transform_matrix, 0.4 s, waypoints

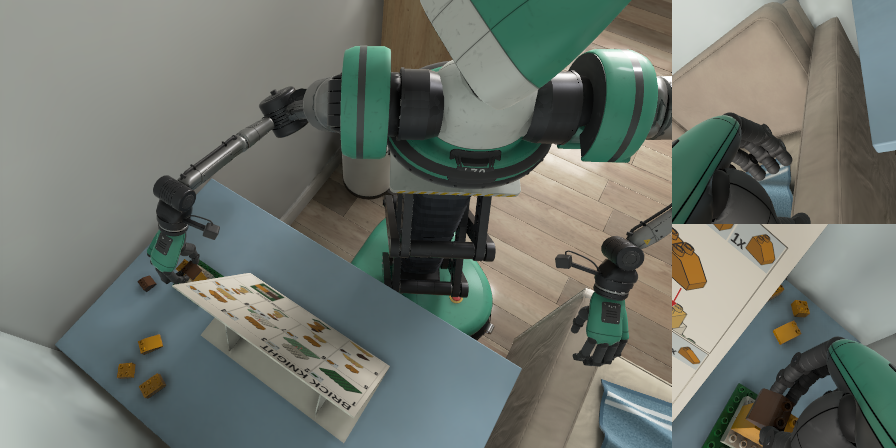R 242 -597 854, -11 6 -99, 85 -51 -12, 26, tips 17 25 124, 24 67 126, 6 66 125, -10 42 56, -22 42 51. L 353 269 814, 16 -3 -99, -98 9 -17, 46, tips 15 -17 124, 21 -77 125, 4 -78 125, -12 -78 122, -27 -80 109. Base. Camera 591 -195 1782, -46 -7 -89, -7 100 -4
right matrix: 0.514 0.851 -0.107 0.242 0.858 -0.510 0.063 -0.597 0.000 -0.124 -0.992 0.854; gripper: 0.026; thumb: 0.017 0.025 0.124; index: 0.024 0.067 0.126; middle: 0.006 0.066 0.125; ring: -0.010 0.042 0.056; little: -0.022 0.042 0.051
left matrix: -0.090 -0.982 0.164 0.353 -0.996 0.086 -0.030 0.269 0.015 -0.166 -0.986 0.814; gripper: 0.046; thumb: 0.015 -0.017 0.124; index: 0.021 -0.077 0.125; middle: 0.004 -0.078 0.125; ring: -0.012 -0.078 0.122; little: -0.027 -0.080 0.109
base: 0.000 0.000 0.000

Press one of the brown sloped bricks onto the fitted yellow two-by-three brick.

right matrix: 0.507 0.856 -0.106 0.243 0.862 -0.503 0.064 -0.597 0.001 -0.124 -0.992 0.843; gripper: 0.012; thumb: 0.019 0.054 0.114; index: 0.022 0.051 0.121; middle: 0.006 0.053 0.120; ring: -0.011 0.043 0.056; little: -0.021 0.041 0.052
left matrix: -0.090 -0.982 0.164 0.352 -0.996 0.086 -0.030 0.269 0.015 -0.166 -0.986 0.814; thumb: 0.015 -0.016 0.124; index: 0.021 -0.078 0.125
